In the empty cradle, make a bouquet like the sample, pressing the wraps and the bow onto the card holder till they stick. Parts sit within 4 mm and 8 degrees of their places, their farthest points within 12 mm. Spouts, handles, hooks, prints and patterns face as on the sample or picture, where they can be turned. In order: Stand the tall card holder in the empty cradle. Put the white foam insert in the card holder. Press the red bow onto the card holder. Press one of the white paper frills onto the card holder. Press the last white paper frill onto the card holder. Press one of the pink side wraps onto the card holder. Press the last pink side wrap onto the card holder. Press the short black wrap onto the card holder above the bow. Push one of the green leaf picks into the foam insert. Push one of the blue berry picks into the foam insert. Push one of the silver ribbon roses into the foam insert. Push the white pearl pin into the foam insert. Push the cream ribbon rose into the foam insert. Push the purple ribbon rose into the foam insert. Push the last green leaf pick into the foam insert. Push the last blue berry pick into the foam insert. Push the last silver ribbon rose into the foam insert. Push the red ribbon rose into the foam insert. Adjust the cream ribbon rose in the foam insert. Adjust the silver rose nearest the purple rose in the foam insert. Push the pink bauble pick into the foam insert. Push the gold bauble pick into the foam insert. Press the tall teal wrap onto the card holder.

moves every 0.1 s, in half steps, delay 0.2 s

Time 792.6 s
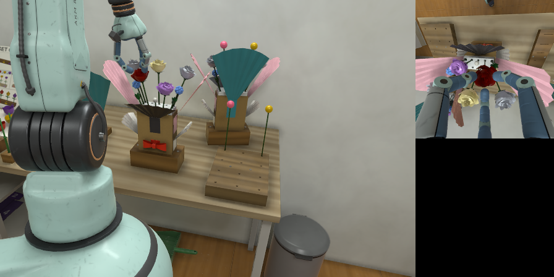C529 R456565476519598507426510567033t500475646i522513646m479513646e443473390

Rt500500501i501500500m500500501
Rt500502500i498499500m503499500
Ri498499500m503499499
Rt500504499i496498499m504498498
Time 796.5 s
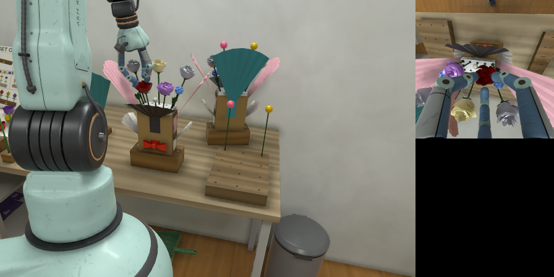C529 R458571477519598507424510564027t500478646i519511646m481511646e443474393

R540428531486524516500
R543442532487524518500
R540464536489522514500
R532490537490520512500
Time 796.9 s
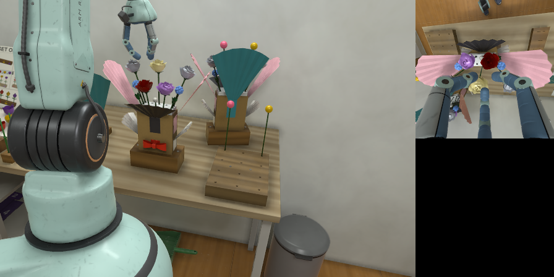C529 R462554481511599497433509573029t500477646i520511646m480511647e445476398

R522520534492516511500
R514538527495510507500
R509544513497506504500
R503542501
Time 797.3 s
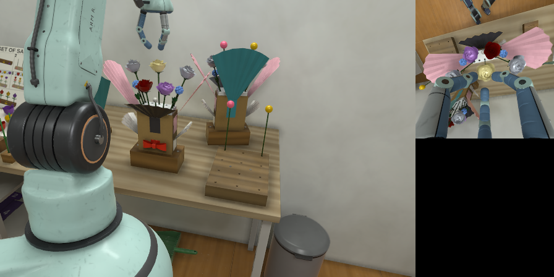C529 R469551488500599489443509582030t500477646i520511646m480511647e451482410

R500534496
R499524498
R499516498
R499510498
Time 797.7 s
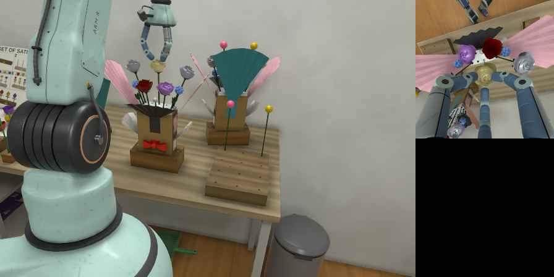C529 R470559490498599488445509583030t500477646i520511646m480511647e452484413

R500510500
R500510500i499499500
hold
R502508499
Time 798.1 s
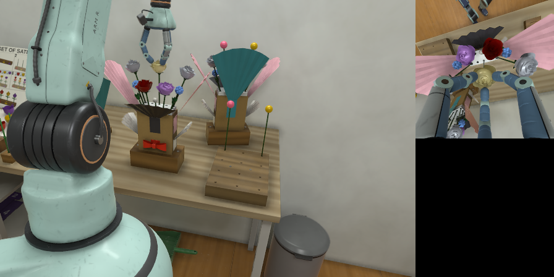C529 R470562489498599488445509583031t500477646i521512647m480512647e452484413

R503506501t500504499i494497498m506497498
R505504502t500505498i492496497m507496497
R505504502
R505504502
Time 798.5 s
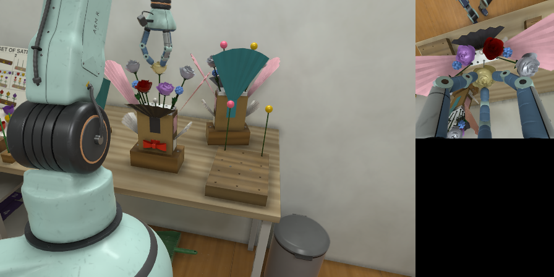C529 R470562489498599488445509583030t500477646i521512647m480512646e452484414

hold
hold
Ri497498499
Rt500501500i499499499m500499500
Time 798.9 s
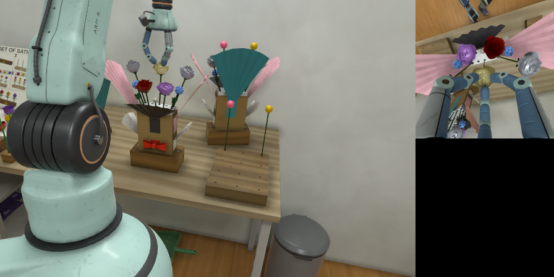C529 R471562490498599488445509583022t500479645i517510645m485509644e452485414

Ri500499500m499500501
Rt500500501
Ri501500500m498501501
Rt500499501i501501501
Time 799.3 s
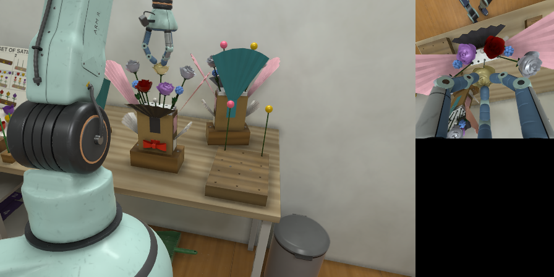C529 R471562490498599488445509583021t500480645i516510645m485508644e452485414

Rt500498500i502501501m497502501
R498504501i502501501
R498506501i502501501
R498504501i501500500
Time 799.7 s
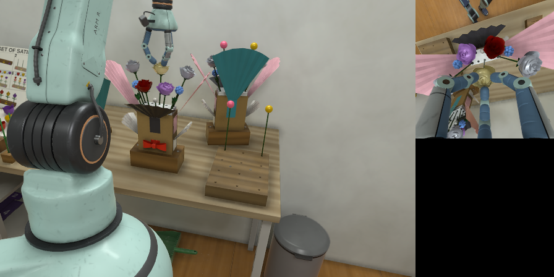C529 R471563490498599488445509583025t500479646i518510645m483510645e452485414

R498504501t500503499i496498498m504498498
R498504501t500504499i494497498m505497498
hold
hold
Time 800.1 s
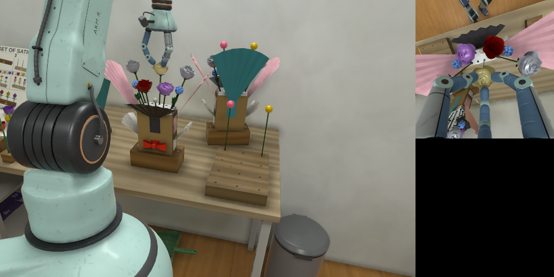C529 R471563490498599488445509583026t500478645i519511645m483510645e452485414

hold
Ri497498499
Rt500501500i499499499m501500500
R500502500t500499500i501500500m498501501
